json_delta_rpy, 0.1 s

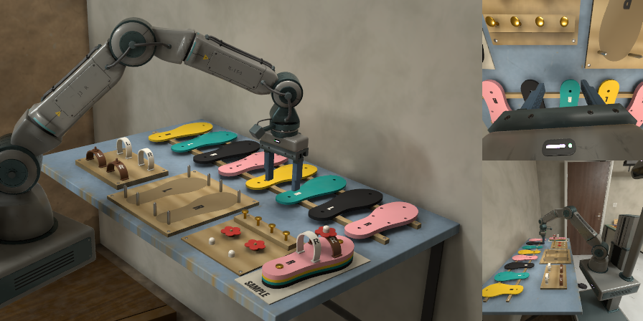R 486 -435 84, 3 0 -100, 12 99 1, 72. Base. Camera -775 -1236 719, 75 55 -37, 60 -80 3

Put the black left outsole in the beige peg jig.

{"arm": {"position": {"x": 9.1, "y": -21.5, "z": -3.7}, "rotation": {"roll": 0.0, "pitch": -0.5, "yaw": -0.8}}}
